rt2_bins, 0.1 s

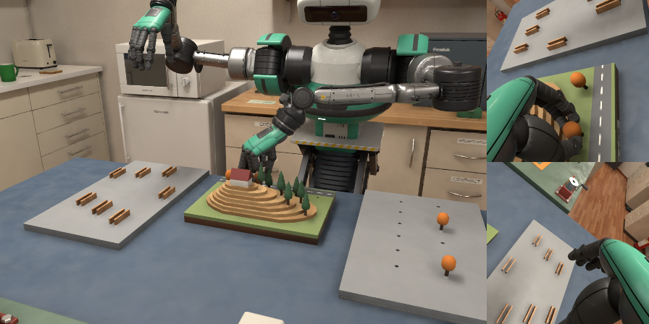R 431 -392 323, 0 -1 -100, 100 0 0, 96, tips 15 -12 123, 21 106 124, 4 106 125, -13 107 122, -28 104 102. L 462 -118 58, -3 -2 -100, -50 86 0, 14, tips 15 -31 124, 24 -60 126, 6 -61 125, -10 -42 56, -22 -42 51. Base. Camera 1365 198 453, -87 -34 -35, -36 93 -2

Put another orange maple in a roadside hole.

0 128 128 128 128 128 128 0 128 128 128 128 128 128 128 128 128 128 128 128 128 128 128 128 128 128 128 128 128 223 128 132 129 129 126 129 128 126 129 128 129 128 128 128 128 128 128 128
